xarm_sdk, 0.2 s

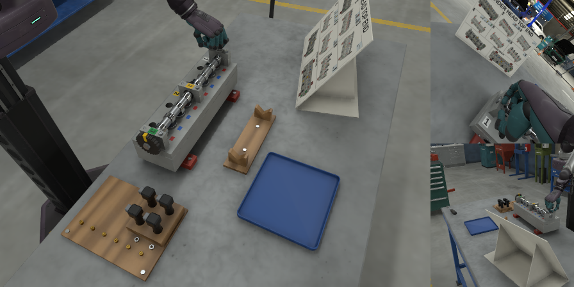R 483 400 1002, 1 0 -100, 98 20 2, 5, tips 17 33 106, 18 61 108, 7 44 72, -9 39 63, -21 39 57. Base. Camera 909 -358 1568, -33 56 -76, 89 45 -5
arm.set_servo_cartesian([482.9, 400.2, 1002.2, 179.1, -0.1, 101.5])
arm.set_gripper_position(40)
arm.move_thumb(16.9, 32.7, 106.5)
arm.move_index(18.0, 60.8, 108.0)
arm.move_middle(6.6, 43.7, 72.1)
arm.move_ring(-9.5, 39.4, 63.0)
arm.move_little(-21.5, 38.7, 57.0)
base.move(0.0, 0.0, 0.0)

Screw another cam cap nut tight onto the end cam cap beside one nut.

arm.set_servo_cartesian([474.7, 403.2, 1002.3, 177.5, -0.1, 101.6])
arm.set_gripper_position(42)
arm.move_thumb(17.0, 32.9, 106.4)
arm.move_index(17.9, 60.7, 108.0)
arm.move_middle(6.6, 43.7, 73.5)
arm.move_ring(-9.5, 39.7, 64.3)
arm.move_little(-20.7, 38.9, 58.6)
base.move(-0.1, -0.1, 0.0)
